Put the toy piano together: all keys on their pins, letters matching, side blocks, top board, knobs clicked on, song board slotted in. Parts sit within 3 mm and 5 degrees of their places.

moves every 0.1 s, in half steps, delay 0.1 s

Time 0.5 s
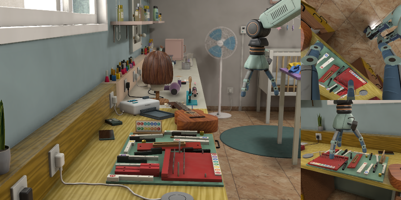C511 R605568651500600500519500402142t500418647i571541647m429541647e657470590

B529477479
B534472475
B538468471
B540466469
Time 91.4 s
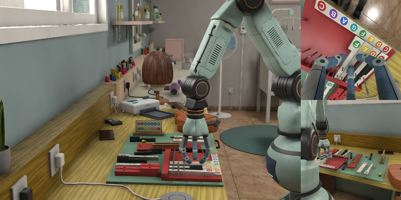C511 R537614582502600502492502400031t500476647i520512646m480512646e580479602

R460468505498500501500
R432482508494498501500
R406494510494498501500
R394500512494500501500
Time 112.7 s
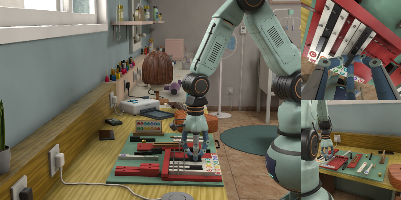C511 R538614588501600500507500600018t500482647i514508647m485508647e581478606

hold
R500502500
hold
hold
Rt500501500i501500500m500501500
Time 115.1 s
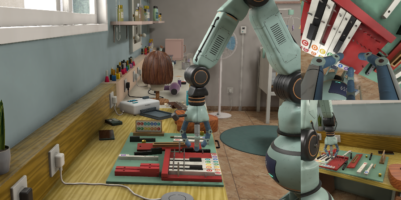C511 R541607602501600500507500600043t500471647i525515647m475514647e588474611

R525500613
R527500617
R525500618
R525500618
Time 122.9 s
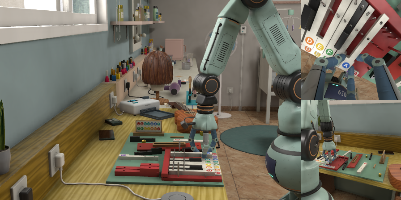C511 R546615598498600501501499600030t500476647i519512647m481512646e586475609

hold
Rt500501500i501500500m499500500
Rt500500499i499500500m501500500
Rt500498500i502501500m498501500
Rt500496500i504502500m496501500
Rt500494500i507503500m494502500
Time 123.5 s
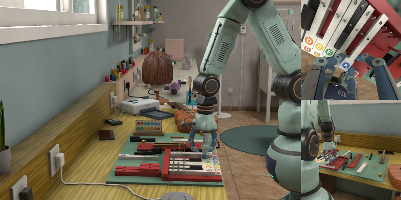C511 R546615598498600501501499600033t500474647i520513647m480513647e586475609

Rt500496500
Rt500499500i503501500
hold
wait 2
R497482504t500504499i495497498m505497499
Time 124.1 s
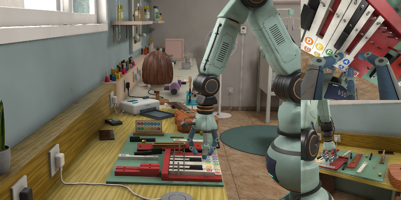C511 R546615598498600501501499600043t500470647i526515647m474515647e586475609

R488462511t500515495i482489492m518490493
R468444534t500505499i493496498m506496498
R445438560t500514494i483490491m517490491
R428458578499500498500t500495503i507504504m493504504
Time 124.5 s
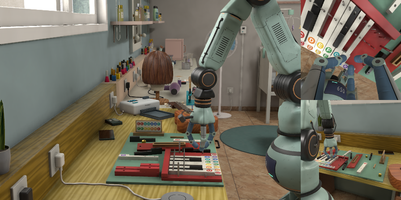C511 R543607601498600501501499600019t500480644i514508643m485509643e591472612

R419486587t500494503
R415500592
R415500592
R416500591m499501500
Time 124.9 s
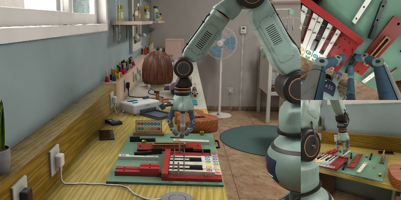C511 R526602620499600500501500600030t500476646i519511646m480511646e585475617

R416500593503502501500
R415500592
R413502593
R415502592500500500500
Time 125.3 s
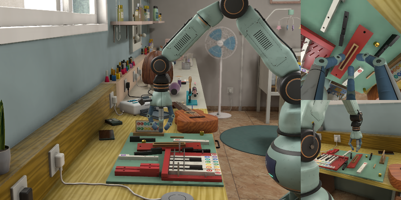C511 R507602640500600500502500600033t500476647i521512646m479512647e573484625

R416506591
R421526586
R429546575
R452548550
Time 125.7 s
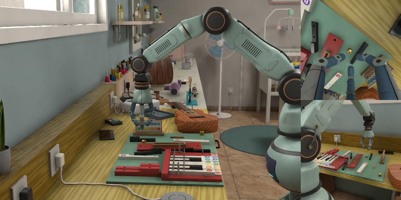C511 R489604660501600499502501600033t500476647i521512646m479512647e560499635

R476536524
R493518508
R498506501
hold
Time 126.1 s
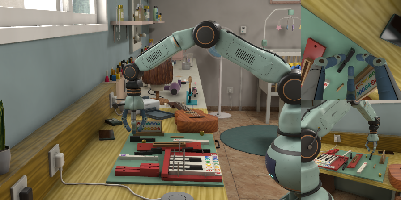C511 R482612667500600500502500600033t500476647i521512646m479512647e555509639

hold
hold
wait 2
R501506502
R503514505
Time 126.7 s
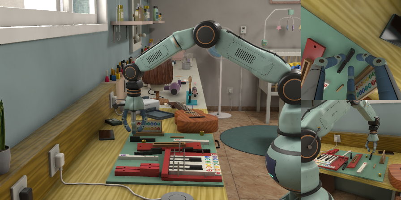C511 R482612667500600500502500600033t500476647i521512646m479512647e555509639

R505522504
R503526501
R500524500
R500518500
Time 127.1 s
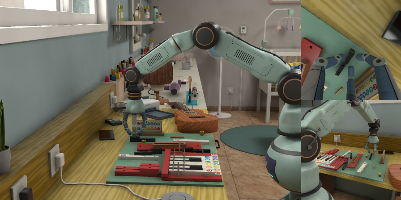C511 R483616667500600500502500600033t500476647i521512646m479512647e554511640

R500512500
R500508500
hold
hold
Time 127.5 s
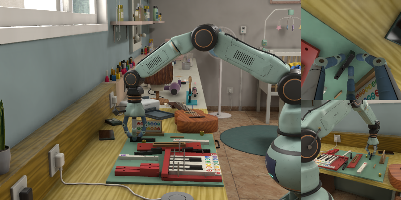C511 R482619667500600500502500600033t500476647i521512646m479512647e553513640

hold
Rt500507500i494497500m506496500
hold
Ri495497500m505497500
hold
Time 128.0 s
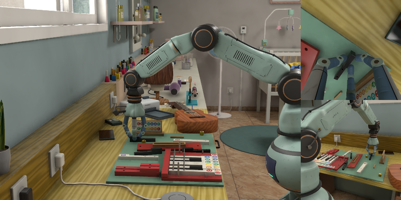C511 R482619667500600500502500600022t500481647i516510647m483509647e553513640

Rt500503500i498498500m502499500
Rt500504499i498498499m502498499
Rt500504499i497497499m503498499
Rt500505498m503497499
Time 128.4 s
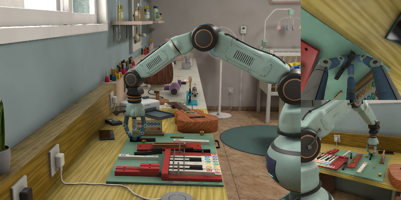C511 R482619667500600500502500600020t500482647i515509647m485509647e553513640

Ri497496499
Rt500505497i498496498m502497499
Rt500505496
Rm501496498
R501496497
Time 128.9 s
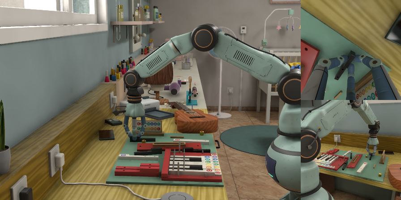C511 R482619667500600500502500600018t500483646i514508647m486509647e553513640

R503482494500494500500
R510464484500484500500
R523438461500464500500
R535424437500442500500
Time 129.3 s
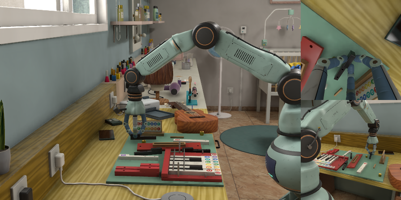C511 R483615666500600500496500600018t500482646i514508646m486508646e555509639

R544446423502428499500
R547476417501422497500
R547494417499422498500
R547500417499422498500
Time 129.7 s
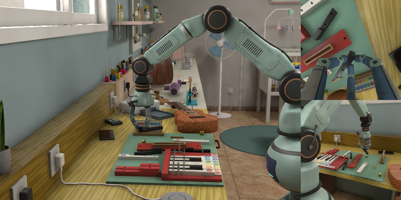C511 R492604650500600501448499585018t500482646i514508646m486508646e563494630

R548500414499422498500
R548500414500420500500
R547500417500422500500
R547500417499422498500
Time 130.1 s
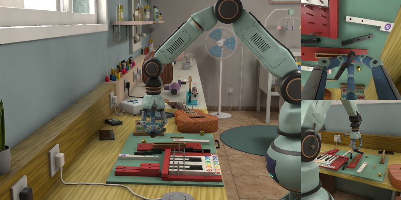C511 R503604632499600500409499541018t500482646i514508646m486508646e570486622

R547500417499422498500
R547500417499422498500
R547500417499420498500
R547500417500422500500
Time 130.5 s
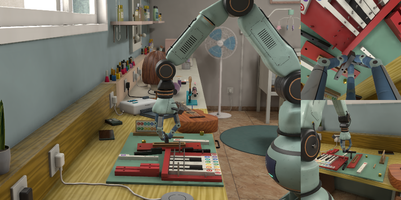C511 R514604613500600500402500482018t500482646i514508646m486508646e577481615

R547500417500422500500
R548500414499422498500
R547500417499424498500
R545500418499424498500
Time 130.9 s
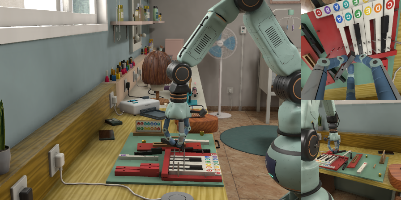C511 R524604595500600501430500429018t500482646i514508646m486508646e582477609

R546500420499424498500
R543502426499430498500
R528510449500452500500
R516518474500474500500
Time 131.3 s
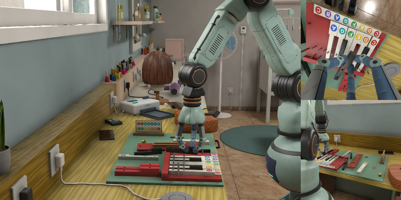C511 R534604578500600501478501402018t500482646i514508646m486508646e585476603

R506514490497490499500
R501504497
hold
hold
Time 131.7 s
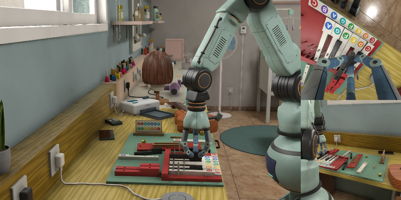C511 R536607574500600500491500400018t500482646i514508646m486508646e584477601

hold
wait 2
R500506500498500501500
R501512502496500500500
R501512502
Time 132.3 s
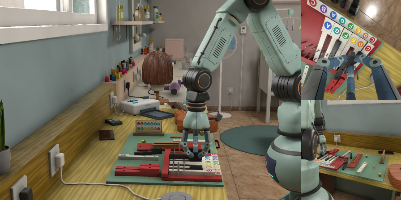C511 R536608574500600499490499400018t500482646i514508646m486508646e584477601

R500508500
R502508499
R502508499
R500508500
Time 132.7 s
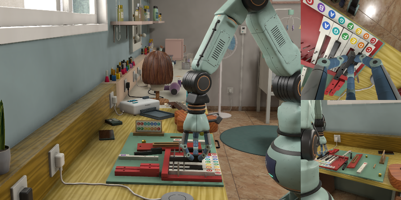C511 R537610574500600498490498401018t500482646i514508646m486508646e583478601

R500510500
R500510500
R500512500
R500512500
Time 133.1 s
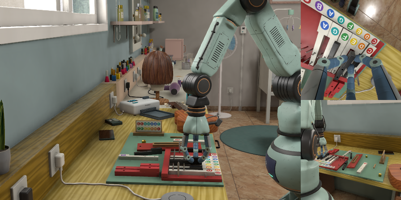C511 R537612574500600498490498401018t500482646i514508646m486508646e581478601

R500512500
R500512500
R500510500
hold
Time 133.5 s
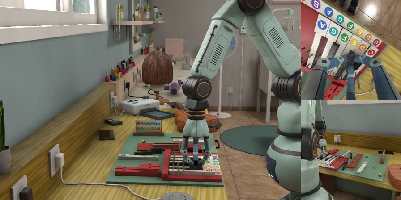C511 R537614574501600498490498401018t500482646i514508646m486508646e580480600

hold
R500500500
hold
Rt500500501i501500501m500500501
Ri501500500m500500501
Rt500499500i501500500m499500500
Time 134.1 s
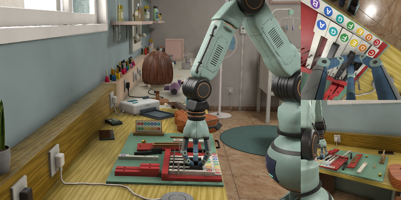C511 R537615574500600498490498401019t500482646i514508646m485508646e579480600

Rt500498499i502501499m497501499
Rt500497499i503502500
Rm497501500
Rt500499500i503502500m497502500
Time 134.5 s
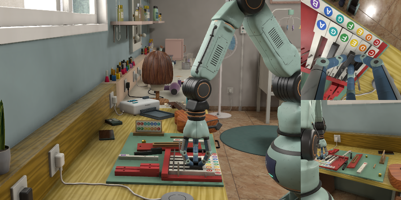C511 R537615574500600498490498401023t500479646i516510646m483509646e579480600

hold
Rt500499500i502501500
Rt500499501
hold
hold
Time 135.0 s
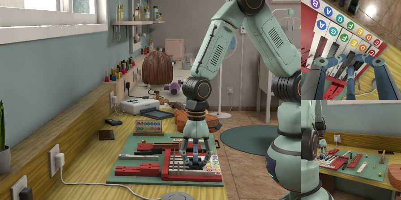C511 R537615574500600498490498401029t500477646i519511646m481511646e579480600

R497484504t500498500i502501500m498501500
R490468507
R468466521m498501501
R442472537
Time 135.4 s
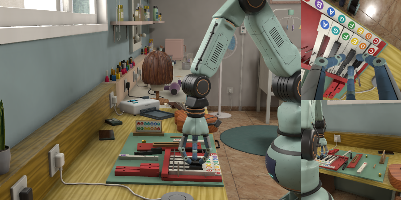C511 R536611575500600498490498401032t500476647i521512646m479512646e581479601

R419486551
R405496561503500501500
R399500566
R397500567
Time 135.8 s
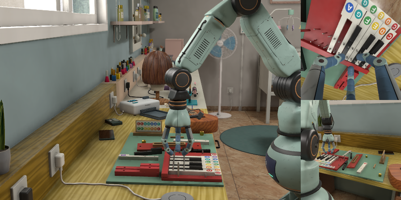C511 R519608585501600498490498400034t500475647i521512646m478512647e576482605

R397500567
R401502565503500501500
R405514561
R419526551
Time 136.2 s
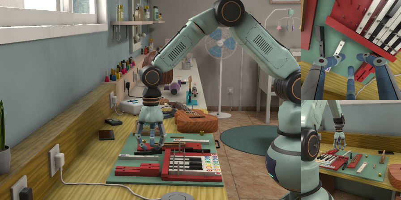C511 R497608600501600499490499400034t500475647i521512646m478512647e564491609

R444532536
R472530519
R490516507
R498504501
